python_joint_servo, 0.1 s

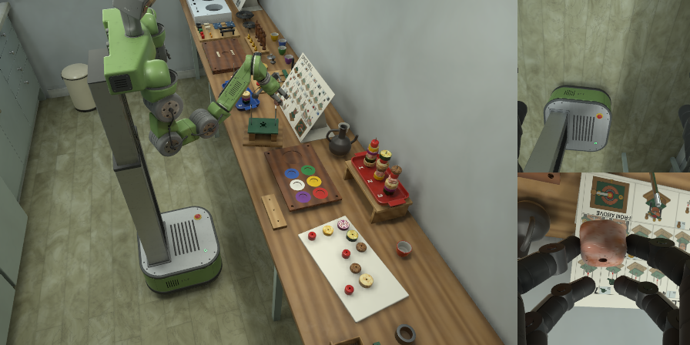R joints -20 -7 85 54 38 -120 -45, 597 -21 1135, 56 14 -82, -26 97 -1, 30, tips 18 -23 146, 18 23 146, -18 16 144, -18 -15 145. L joints 89 29 69 1 137 124 -126, 95 751 1008, 0 0 -100, 100 10 0, 126, tips 18 74 147, 18 -74 147, -18 -74 147, -18 74 147. Torso joints 745. Base. Camera 81 -1407 2141, 20 68 -71, 96 -29 0
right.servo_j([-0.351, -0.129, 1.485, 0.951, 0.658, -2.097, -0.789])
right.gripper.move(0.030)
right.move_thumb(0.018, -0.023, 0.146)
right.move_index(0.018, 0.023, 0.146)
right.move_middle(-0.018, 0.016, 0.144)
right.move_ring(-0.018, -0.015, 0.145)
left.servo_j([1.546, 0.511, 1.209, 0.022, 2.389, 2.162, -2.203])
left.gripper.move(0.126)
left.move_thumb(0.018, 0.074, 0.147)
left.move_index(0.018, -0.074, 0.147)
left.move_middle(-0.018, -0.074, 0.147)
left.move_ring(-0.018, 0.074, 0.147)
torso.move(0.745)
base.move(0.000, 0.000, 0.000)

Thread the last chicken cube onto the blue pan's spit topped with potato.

right.servo_j([-0.350, -0.129, 1.486, 0.951, 0.659, -2.097, -0.789])
right.gripper.move(0.015)
right.move_thumb(0.018, -0.018, 0.145)
right.move_index(0.018, 0.015, 0.143)
left.servo_j([1.546, 0.510, 1.211, 0.022, 2.389, 2.163, -2.204])
base.move(-0.004, 0.050, -0.002)
